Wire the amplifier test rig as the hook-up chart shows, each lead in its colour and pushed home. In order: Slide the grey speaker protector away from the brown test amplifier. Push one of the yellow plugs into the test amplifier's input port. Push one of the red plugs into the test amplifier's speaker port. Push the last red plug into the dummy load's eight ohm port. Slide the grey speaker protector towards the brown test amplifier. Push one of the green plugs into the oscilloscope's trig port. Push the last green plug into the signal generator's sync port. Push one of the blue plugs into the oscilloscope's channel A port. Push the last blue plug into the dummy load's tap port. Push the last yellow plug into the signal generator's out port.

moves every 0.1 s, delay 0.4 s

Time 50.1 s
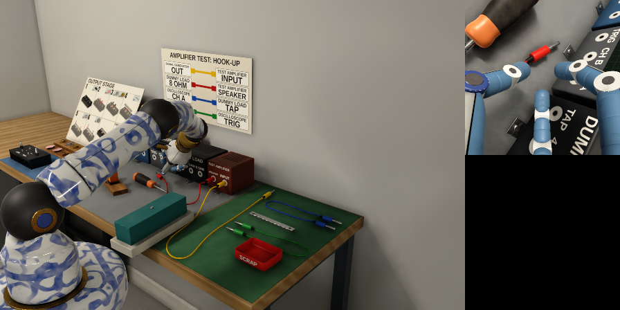C520 R442644604452571552539465585030t500477647i520511646m480511646e457569496

R500500500
R499500501
R497501502
R497502503
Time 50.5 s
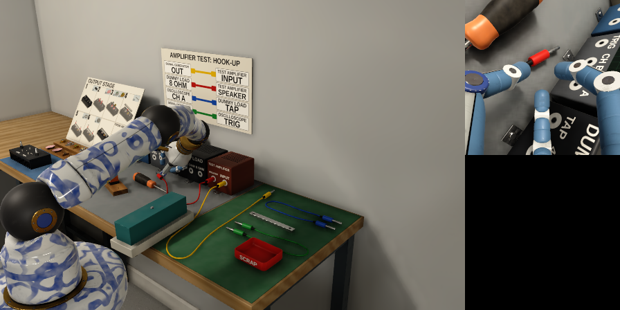C520 R441645604450570551537464586030t500477647i520511646m480511646e458573498

R497502503
R497502503500499500500
R496502503
R496502503
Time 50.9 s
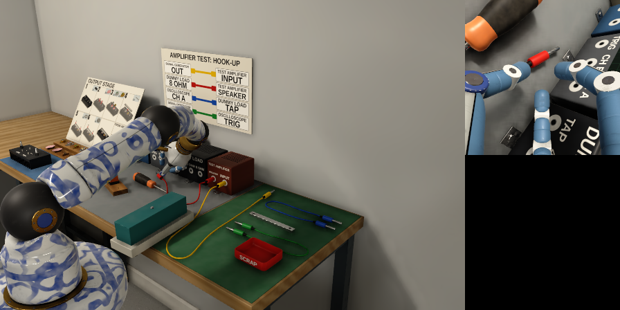C520 R441645605450570551537464586030t500477647i520511646m480511646e457573498

R496502503
R497502503
R497502503500499500500
R497502503
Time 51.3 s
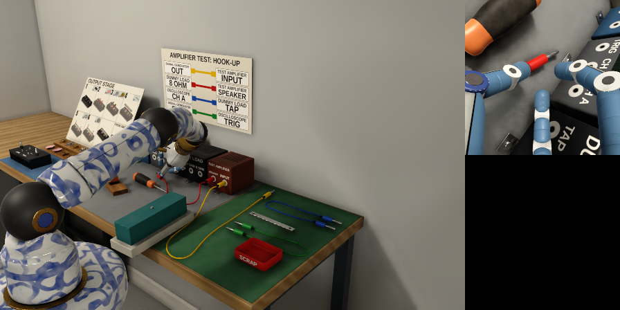C520 R439646607449570551536464586030t500477647i520511646m480511646e456575499

R496502503
R496502503
R496501503
R497501503500499500500
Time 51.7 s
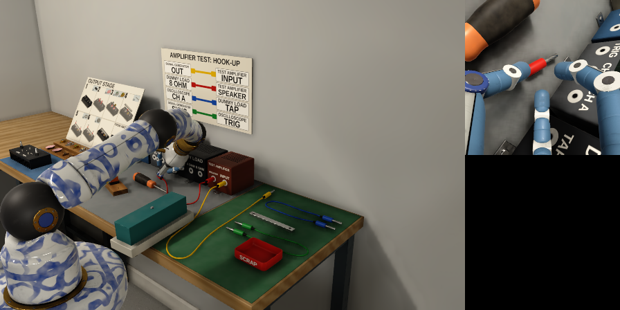C520 R438647608449570550535464586030t500477647i520511646m480511646e455576501

R497502503
R497503503
R498504502
R499505501
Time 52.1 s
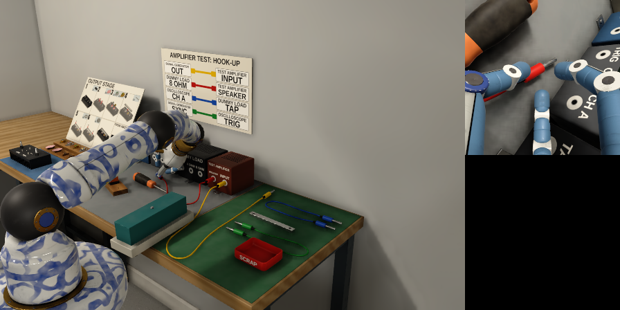C520 R436648609448570550535464586030t500477647i520511646m480511646e454578502

R500505500
R500505500
R500504501
R499504501
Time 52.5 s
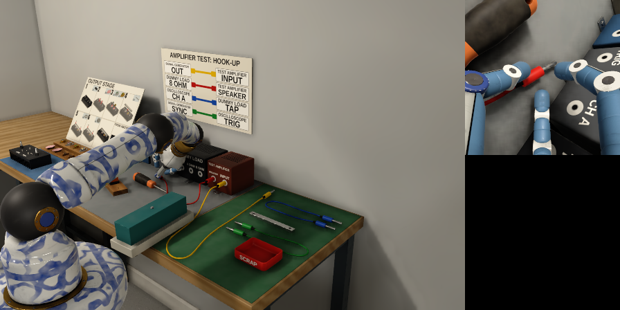C520 R435650610448570549535464587030t500477647i520511646m480511646e453579504

R500504500
R500504500
R501505500
R500500500
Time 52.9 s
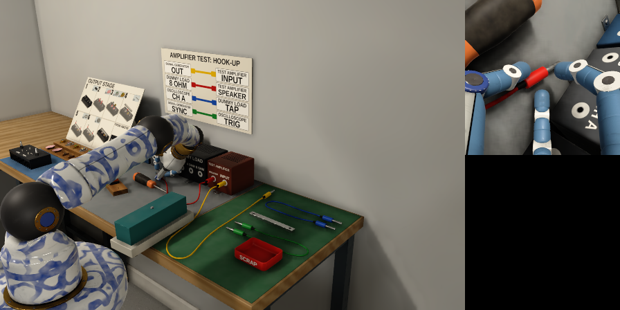C520 R435652611448570549535464587030t500477647i520511646m480511646e452581504

hold
Rt500498501
Rt500498501
hold
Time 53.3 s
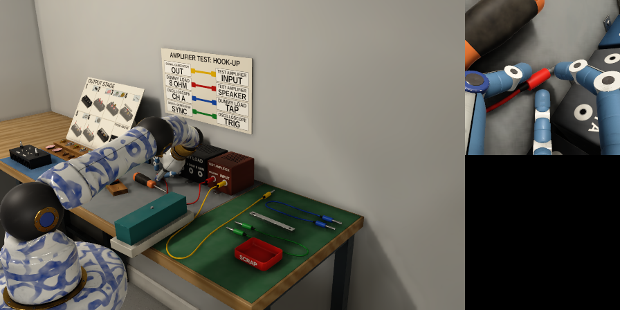C520 R435652610448569549535464587028t500479646i520511646m480511646e452582504

hold
R501501501t500502500i498499500m502499500
R501502501t500504500i496498500m504498500
Rt500505500m504498500
R500502500t500504500i496498500m504498500
R500502500t500501500i498499499m502499499
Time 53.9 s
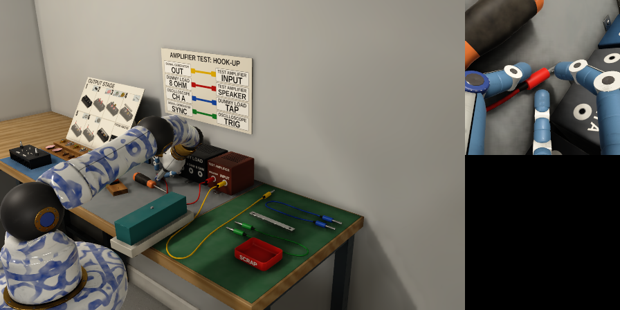C520 R435652611448570549535464587029t500478646i520511646m480511646e452581504

R500503500t500503499i494496498m506497498
Rt500504498i494496497m507496497
R500501501t500503499
R500499501i497498498m504495497
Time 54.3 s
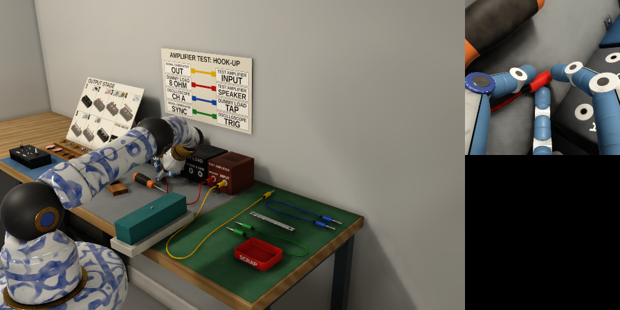C520 R435653611448570549535464587019t500484646i516509647m485509647e452582504

R500496500m503494498
R500493500i500500501m502495498
R500490500t500502500i502501502m499496500
R500488500
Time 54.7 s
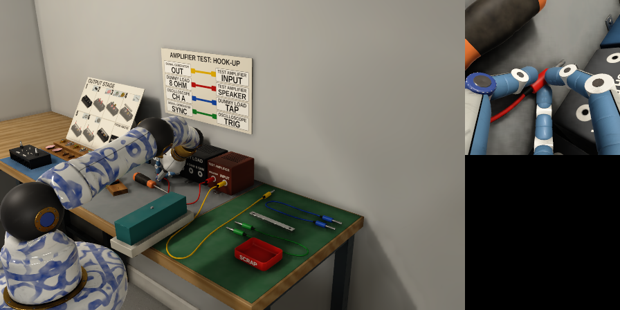C520 R435653611448570549535464587011t500486645i510506644m488509646e452582504

R500485500t500502499
R500483500t500503499i499500500m503497499
R500485499
R500491499
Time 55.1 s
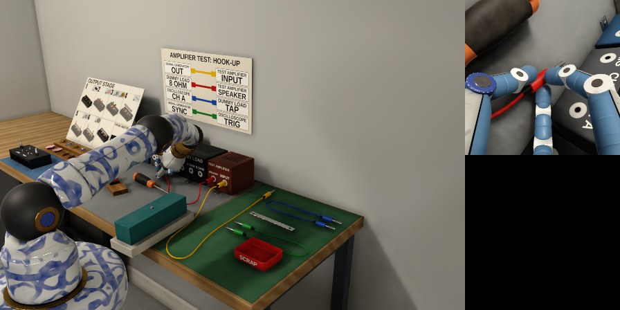C520 R435651611448570550535464587012t500485646i510506644m487509646e452581504

R500496500
hold
hold
R500499498500502500500
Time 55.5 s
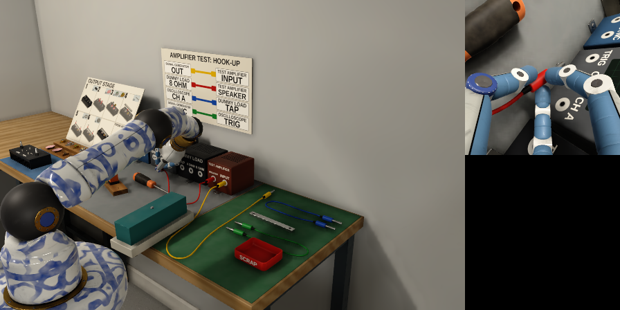C520 R435644611448570550535464587012t500485646i510506645m486508647e452577503

R501498495500504499500t500503499m503495498
R502495491499507498500
R503493488497511498500
R505491484496515498500
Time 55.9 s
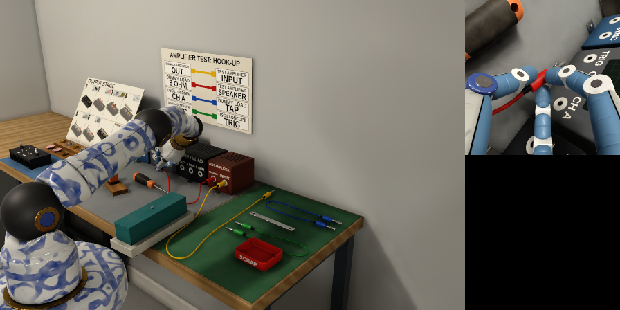C520 R435644611448570550535464587012t500485646i510506645m487508647e452576503

R505490480496518498500
R507491477496520498500
R507492477496521498500t500504498i499499499
R508495479497521498500t500505498i498499499m504495497
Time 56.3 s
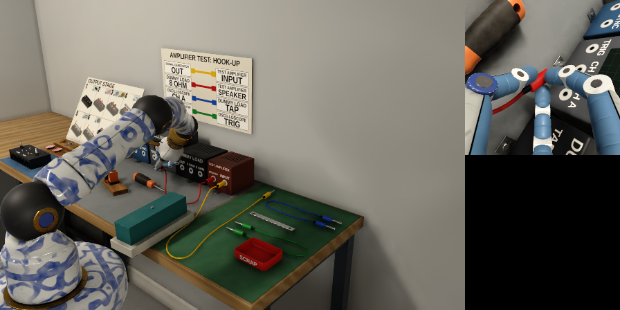C520 R436642607457572554545465582012t500485646i510506645m487508647e453567499

R508497480498521499500i498498499m505494497
R510499480499522500500t500506498i498498499
R510501480500522500500
R511503481500522500500
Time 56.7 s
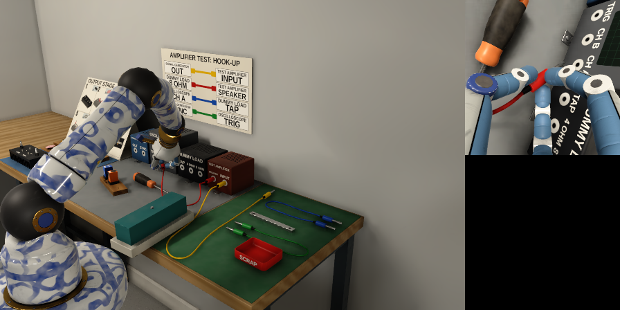C520 R440638598477576560567468567012t500485646i509506644m487508647e449550491

R512504482501522500500m505493497
R513505486502521500500
R515507489502520499500
R517508493503518499500
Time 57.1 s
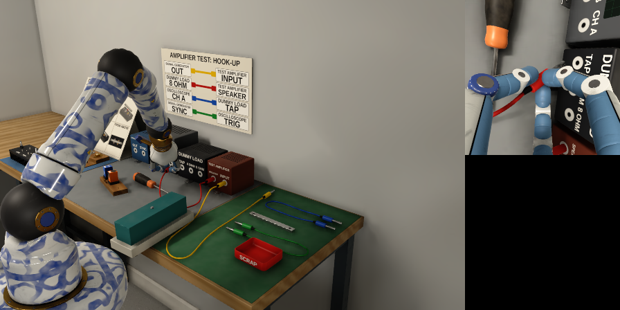C520 R445638589497577564585468542009t500486646i507504644m487508647e440539487

R518509497504516498500
R518510499504513498500t500504498i500501500m504494497
R515508501503511498500i501501500m503494497
R510506501502507499500t500503498i502502501m502495498
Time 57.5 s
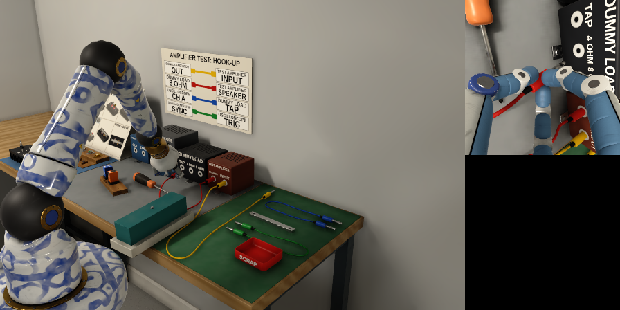C520 R452641584517574565593467513009t500486646i507504643m487508647e431535487

R506504501502504499500
R504502500501502499500
R501500500t500503499
hold
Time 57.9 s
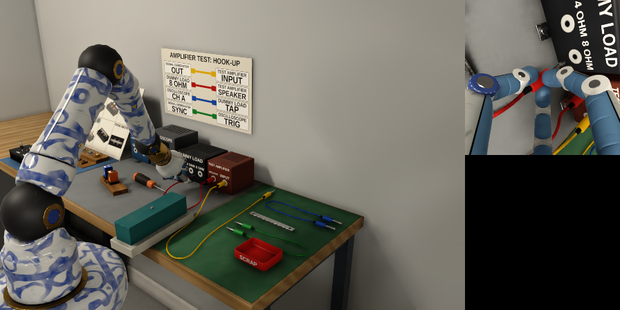C520 R459644583531570564593465494010t500486646i508504643m487508647e429537491

hold
R501500502500501500500
R502499505499502500500
R502498507498502501500
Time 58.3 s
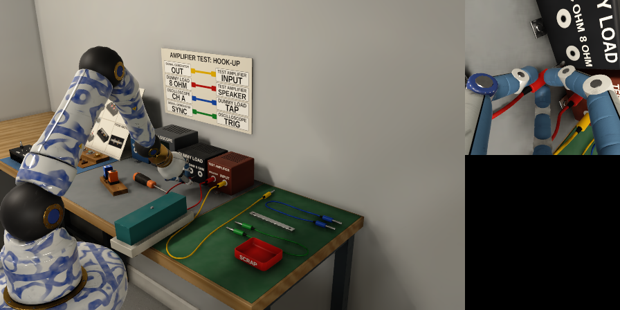C520 R460645583533569564593464491011t500486646i509505644m486508647e429539492

R502498507499502501500
R503498506499502501500
R503498506
R502499505499501500500
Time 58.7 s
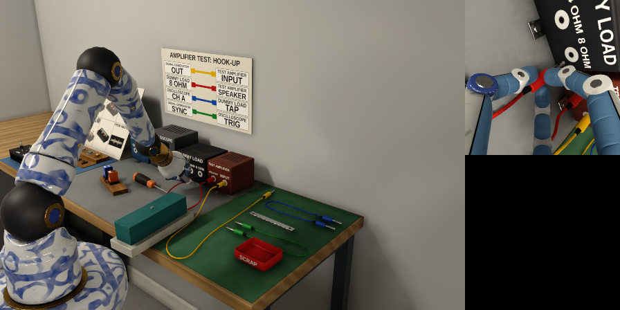C520 R461645585534570563593464490011t500486646i509505644m486508647e427539493

R503501502
R502501501
R503501501
R502501502
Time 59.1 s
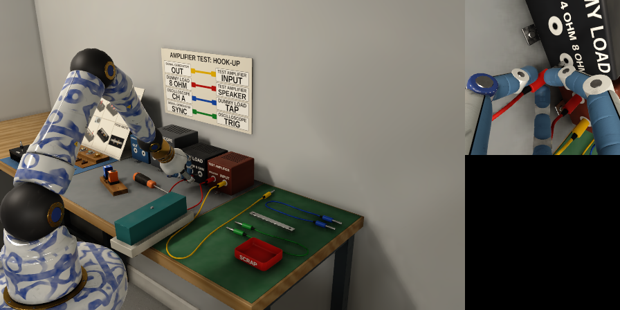C520 R462644587534571561593465489011t500486646i509505644m486508647e423540496

R502501501
R502501501
R502501501
R502500502
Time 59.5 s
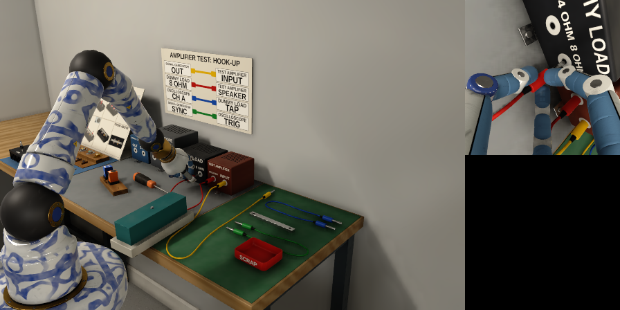C520 R463645588535572560593465488011t500486646i509505644m486508647e421541497

R502499502
R502499502
R501499502
R501499502
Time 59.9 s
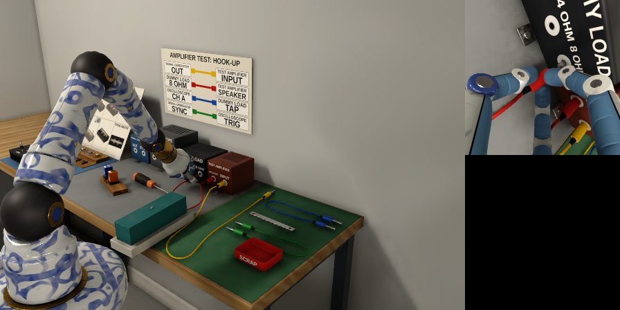C520 R464645589535572560593465488011t500486646i509505644m486508647e422542498

R502500502
R502500502
R502500502
hold
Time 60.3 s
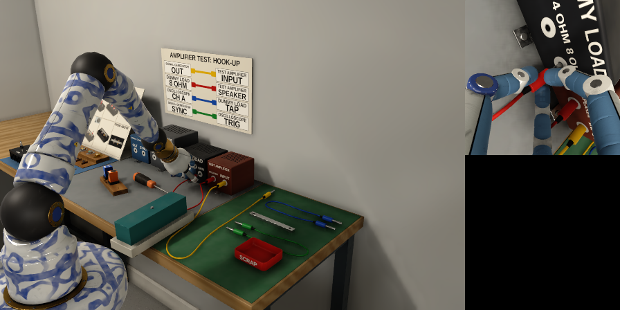C520 R465645590535572560593465488011t500486646i509505644m486508647e422542498

hold
R501504500504503498500t500503499m504498499
R500508500508507495500t500501500m501499500
R498509498509510494500t500499500m499500500
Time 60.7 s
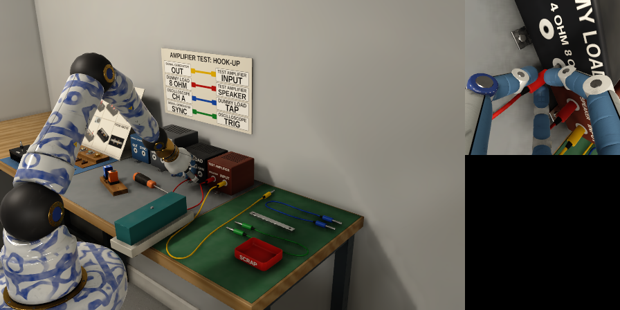C520 R465645590535572560593465488011t500486646i509505644m485507646e421543499

R496509497508510494500t500498500i501501500m498500500
R496508496505509497500t500498500i501501500m497500500
R496505496502508499500t500501500i500500501m503499499
R497503497500506500500t500505498i494497498m507497497
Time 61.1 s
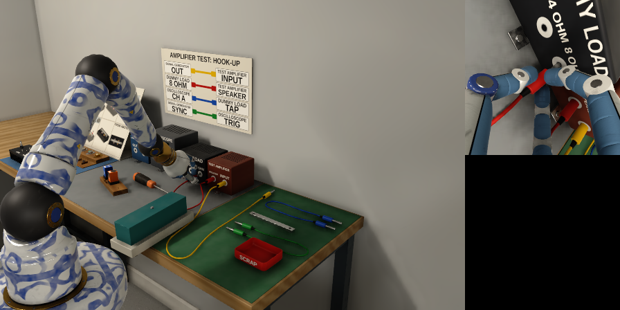C520 R465646590542566563590462479012t500486646i510506644m486508647e424544499

Rt500507497i491495496m509496496
Rt500505498m507496497
hold
R500500499
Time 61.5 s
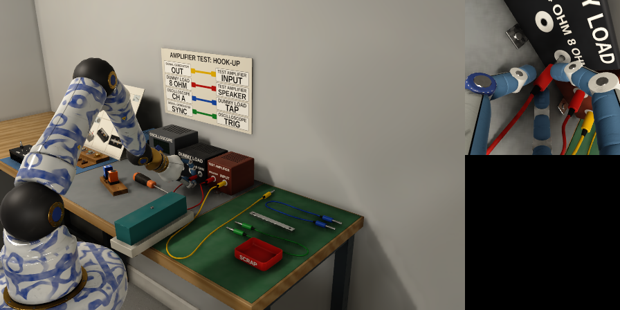C520 R464648589552559561585460466018t500485646i517509647m485508646e421546501

R500499499
R500498499
R499497499
Rt500503499i494497498m505497498
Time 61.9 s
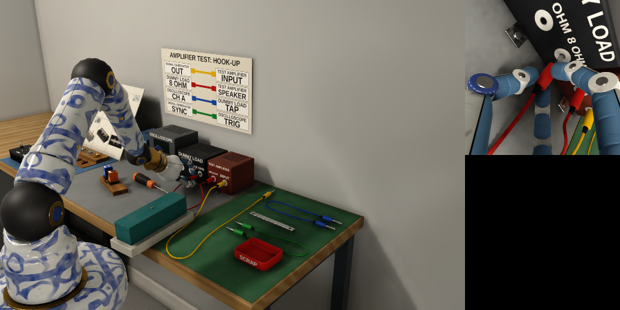C520 R464648589553559560584460465015t500487646i517509647m487507646e420546502

Rt500502499i496499499m504498498
hold
hold
R501499501t500503499m504497498
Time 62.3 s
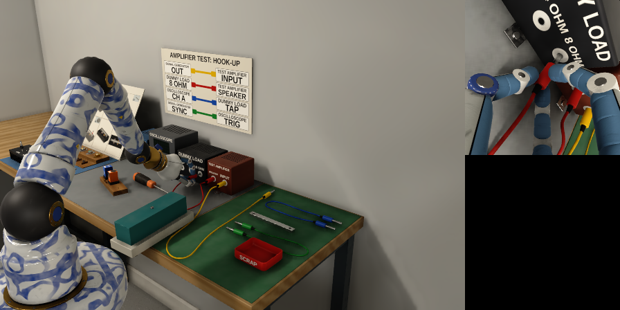C520 R464647588553560560585460465013t500487646i514507646m488507646e420545501

Rt500508496i491495495m510493494
R501500501t500514492i482490490m518489488
R501500501t500515492i481489489m519488487
R503500502t500515492i481489489m519488487
R504501504t500516491i480488488m520488486
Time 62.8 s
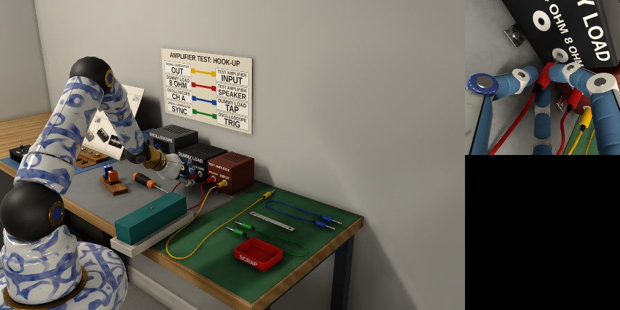C520 R464646589553560560585460465014t500486646i514508646m487507646e420545501

R506501506i480488487m521488485
R507502507t500517490i479487487m523488484
R508502508t500518489i479487486m524487483
R510502509t500519489i479486486m525487482
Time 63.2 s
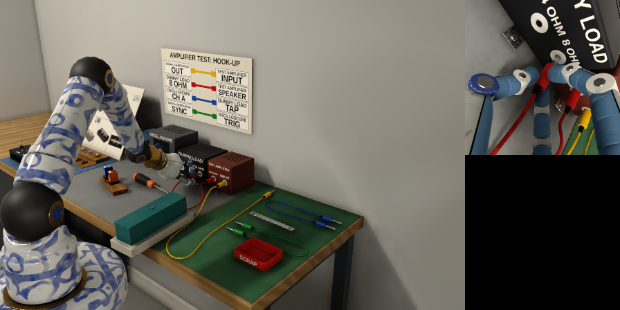C520 R464646589553559560585460465011t500488645i513507646m488506645e420545501

R511502510i476486483m526488482
R512502511t500520488i476485482m528488481
R510502510
R509502509t500521487i474485481m530487479
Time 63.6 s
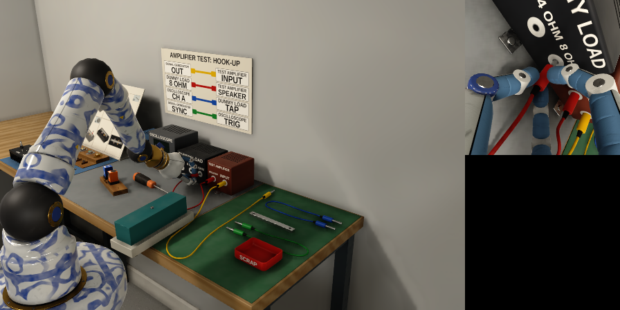C520 R465646591553559560585460465011t500488645i512507645m487505645e420546502

R508502507t500522486i474484480m530487478
Rt500523486i473484480m532487477
Rt500523485i473484479m533487476
Rt500524485i472483478m534486475
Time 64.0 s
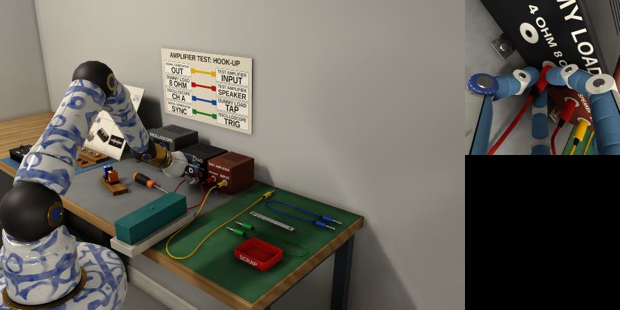C520 R467646593553559560585460465011t500487645i511507644m486504645e421548503

R506502505t500519489i478487484m527489482
R503501503500500500500t500507497i492495496m510496496
R500499500t500499500i501500500m500500501
R499499499t500498500i502501500m499500500
R499499498i502501500m499501499
R497498496t500498499i503502500m499501499
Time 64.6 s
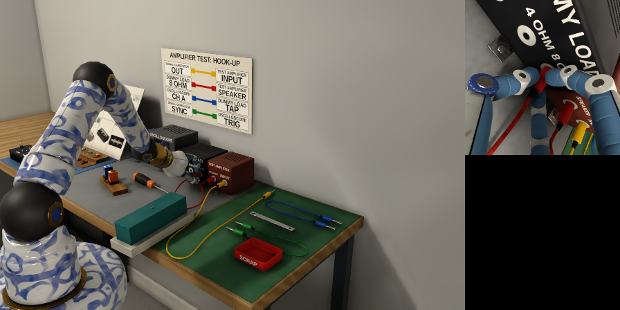C520 R468646594553559560585460465011t500488645i510506644m484503646e421548503

R496496495500499500500t500495500i505503501m497503500
R495492494500497500500t500493501i506503502m497505500
R495489493500495501500t500495501m499505500
R496484493499491501500t500492501i509504502m495506500
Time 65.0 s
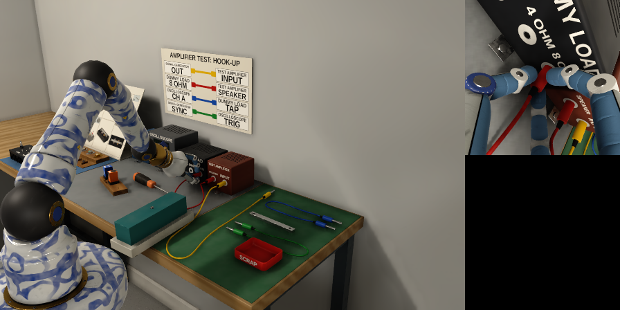C520 R468646593553559560585460465015t500485646i511507644m482504646e421548503

R495481493498487502500t500488500i512507501m491507500
R496478490496483502500t500484500i516509501m487509500
R495475487495480503500t500482500i517510500m485510500
R495474482494482506500t500486500i513508500m487508500
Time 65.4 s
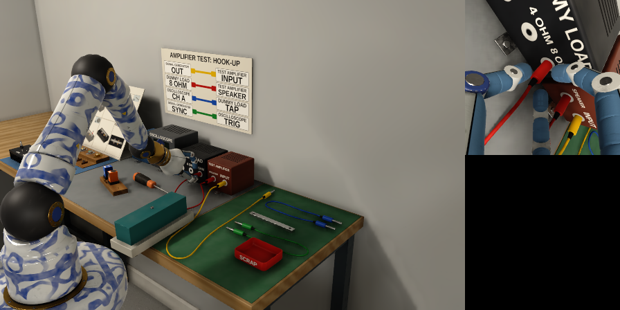C520 R465642590549560563587460470027t500478646i517510645m480510646e421544500

R495474476491487508500i508505500
R493475468488494510500i504502500
R492475461486501512500
R491478455485509513500
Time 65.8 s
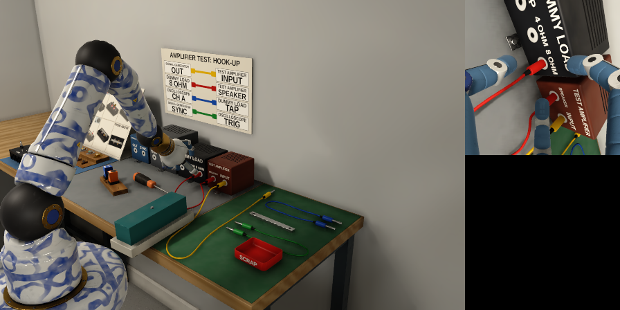C520 R462634587533564569592462492059t500462646i532519647m468518646e429535488

R491481450485514513500
R492484448486518512500
R493489448488520511500
R493495447491522509500
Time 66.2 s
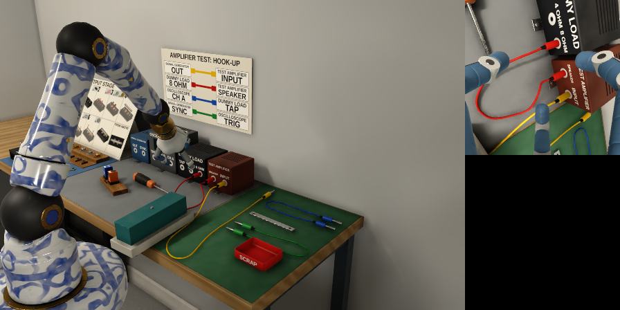C520 R459622571516579559597477505076t500454646i540523646m460523646e425525475

R493499446493523507500
R493502449495522506500
R494504452496521505500
R495504459497519504500
